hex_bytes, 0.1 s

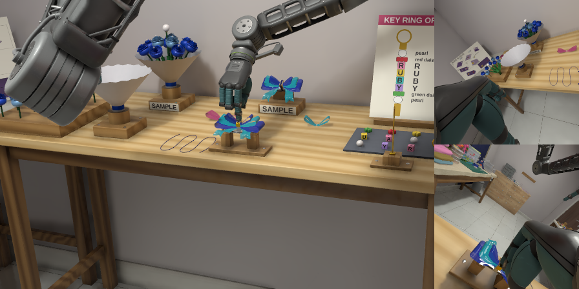R 26 460 1451, -6 99 -13, -40 -15 -91, 0, tips 21 44 80, 17 48 124, 6 44 75, -10 40 67. L -275 284 1248, 0 100 0, 38 0 -93, 96, tips 15 12 123, 21 -106 124, 4 -106 125, -13 -107 122. Base. Camera 1348, -2 34 94, 100 6 0

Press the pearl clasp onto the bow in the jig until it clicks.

7F980D7DB800800800FFF8008008007FB812804800800800800800800800800800800800800000800800800800800800800800800800800800800800800
